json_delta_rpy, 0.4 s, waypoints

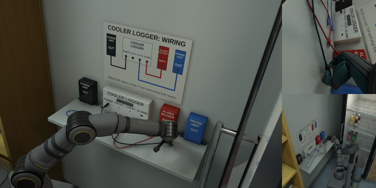R 399 -450 14, 27 -40 -88, 83 56 0, 2, tips 15 27 90, 16 48 91, 6 37 54. Base. Camera -459 -454 746, 85 15 -51, 21 -97 7

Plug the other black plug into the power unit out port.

{"arm": {"position": {"x": -23.4, "y": 18.7, "z": 84.2}, "rotation": {"roll": 0.1, "pitch": -0.3, "yaw": -0.1}, "grip": 0.00, "thumb": {"thumb_x": 0.8, "thumb_y": 5.7, "thumb_z": -2.7}, "index": {"index_x": 0.9, "index_y": -4.8, "index_z": -2.5}, "middle": {"middle_x": 0.0, "middle_y": 1.0, "middle_z": -1.2}}, "base": {"forward": 1.0, "left": -0.1, "turn_left": 0.0}}
